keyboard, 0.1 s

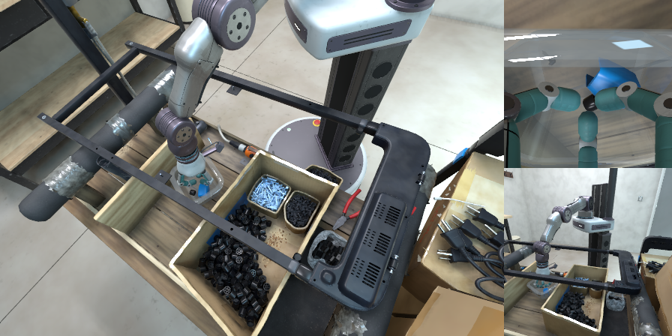R -227 616 313, -8 99 -7, 7 -7 -100, 13, tips 0 -14 111, 11 7 111, -11 6 111. Camera 659, -10 87 49, 99 11 0

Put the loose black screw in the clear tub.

> x1
